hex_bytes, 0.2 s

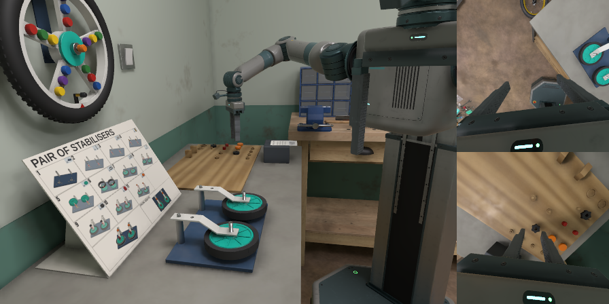R 18 347 1353, 0 100 -1, -27 1 96, 44. L 244 137 403, 0 100 0, -72 0 70, 128. Base. Camera 442, -1 29 96, 100 4 0

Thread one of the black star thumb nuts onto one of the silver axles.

7EC8378A27FA7F57F6A8E803805801800800800000800800800
